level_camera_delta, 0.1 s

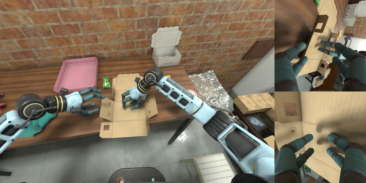R -47 520 327, -52 85 -8, 84 53 12, 30, tips 19 -23 131, 19 23 131, -19 23 131, -19 -23 131. L -182 435 289, 63 60 49, 47 -80 38, 60, tips 19 38 131, 19 -38 131, -19 -38 132, -19 38 131. Base. Head -2 52. Camera 546, 0 78 62, 100 0 0

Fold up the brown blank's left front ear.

R500507500500500500513t500500500i500512503m500513502r500500500 L499500501500500500501t500500500i500500500m500501500r500500500 B500500500
